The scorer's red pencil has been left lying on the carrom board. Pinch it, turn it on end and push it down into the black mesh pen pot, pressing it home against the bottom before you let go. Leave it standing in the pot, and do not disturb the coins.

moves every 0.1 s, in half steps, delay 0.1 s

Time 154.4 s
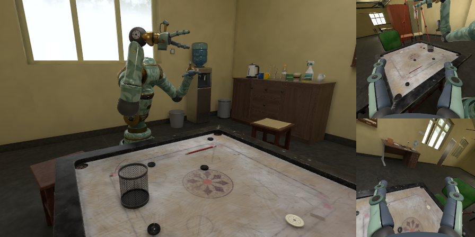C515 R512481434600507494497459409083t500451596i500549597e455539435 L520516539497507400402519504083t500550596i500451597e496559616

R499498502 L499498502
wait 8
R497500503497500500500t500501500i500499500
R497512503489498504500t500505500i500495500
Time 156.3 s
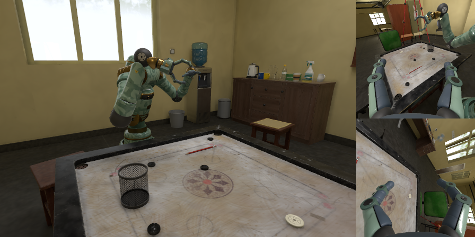C515 R512513438593538501536412469061t500464592i500535592e445552440 L520516539497507400402519504083t500550596i500451597e496559616

R497604516431456526500t500507494i500496496
R500604516434454526500t500508495i500497497
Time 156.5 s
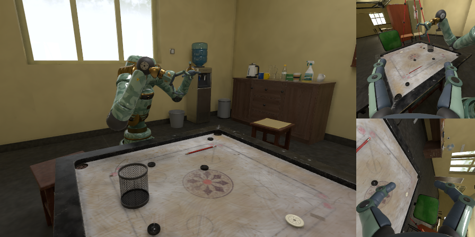C515 R512525440588548504548412498053t500466589i500531588e440556443 L520516539497507400402519504083t500550596i500451597e496559616

R501604514434450526500t500507496i500496497e466512513
R501602514437444526500t500506498i500496497e470506509
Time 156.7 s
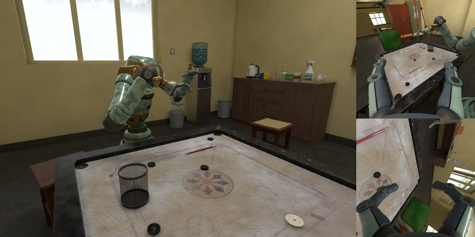C515 R512539442580560506554424535044t500473585i500528586e434559445 L520516539497507400402519504083t500550596i500451597e496559616

R500598516441440524500t500507500i500495499
R501594514445438522500t500506500
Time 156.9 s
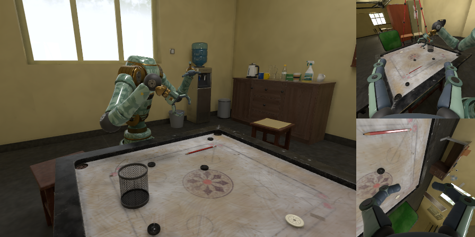C515 R512551443572569509550439562039t500476584i500526585e431558446 L520516539497507400402519504083t500550596i500451597e496559616

R501590514447434521500i500495500
R503584513449430520500t500501500i500495500
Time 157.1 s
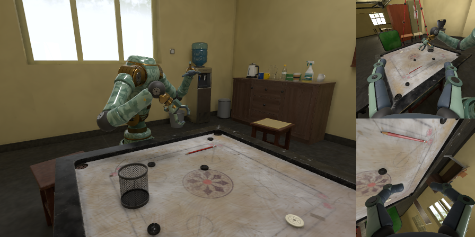C515 R512561445564576512536457583033t500480585i500523585e429556445 L520516539497507400402519504083t500550596i500451597e496559616

R504578511455428520500i500495500
R504570511459426518500t500501500
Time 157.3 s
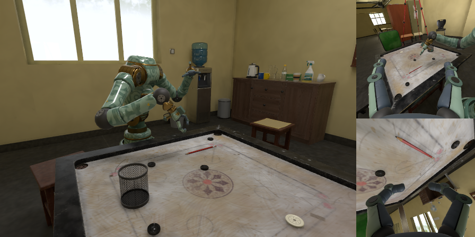C515 R513570446554583514514475596030t500480585i500520585e429553442 L520516539497507400402519504083t500550596i500451597e496559616

R502562510462426518500t500500499i500496498e529478480
R504550508468426517500t500508496i500486493e538486485
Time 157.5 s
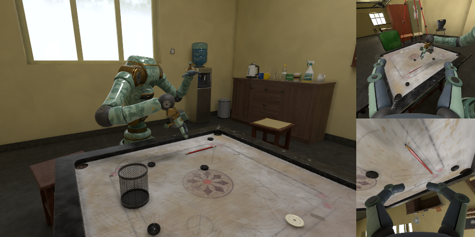C515 R513577447544588515488489599027t500480584i500519585e432550440 L520516539497507400402519504083t500550596i500451597e496559616

R506540508474428515500t500502499i500495498
R506526505481444510500t500499501i500503502
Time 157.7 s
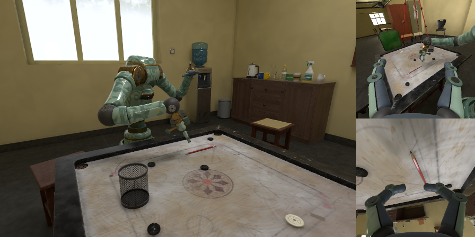C515 R514582448534592517462497593015t500485582i500511581e436549439 L520516539497507400402519504083t500550596i500451597e496559616

R502512504489464507500
R499504502495482503500t500498501
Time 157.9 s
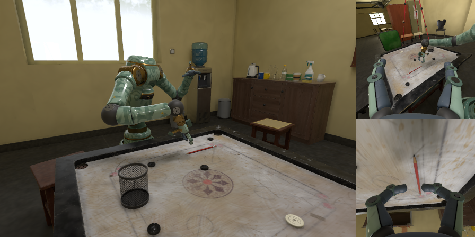C515 R514584448529594518449500586023t500482584i500516584e439549438 L520516539497507400402519504083t500550596i500451597e496559616

R499500502
Ri500501500
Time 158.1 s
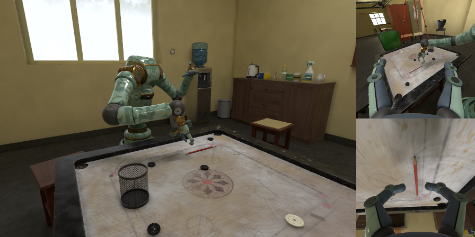C515 R514584448528594518447500585026t500481584i500518585e439549438 L520516539497507400402519504083t500550596i500451597e496559616

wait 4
R496496502
hold
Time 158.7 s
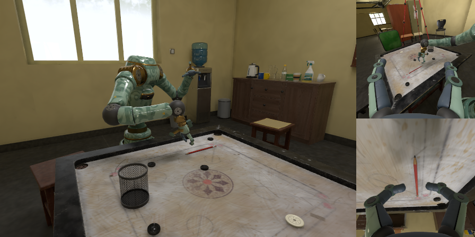C515 R514584448528594518447500585026t500481584i500518585e439549438 L520516539497507400402519504083t500550596i500451597e496559616

hold
hold
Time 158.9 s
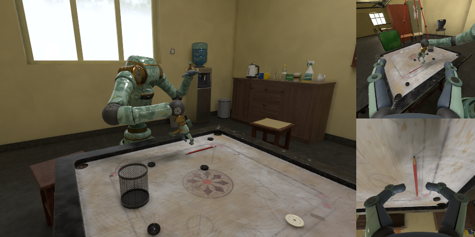C515 R514584448528594518447500585026t500481584i500518585e439549438 L520516539497507400402519504083t500550596i500451597e496559616

R508512506t500502500i500497499
R514528511t500504499i500493498
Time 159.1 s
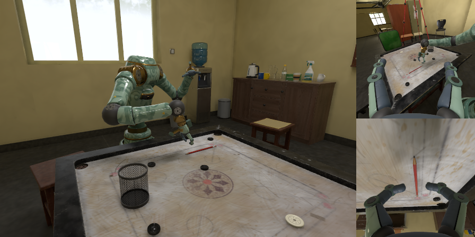C515 R515585448528594517447500585025t500482584i500518585e439549438 L520516539497507400402519504083t500550596i500451597e496559616

R517544514t500501500i500498500
R517552511t500503499i500495498
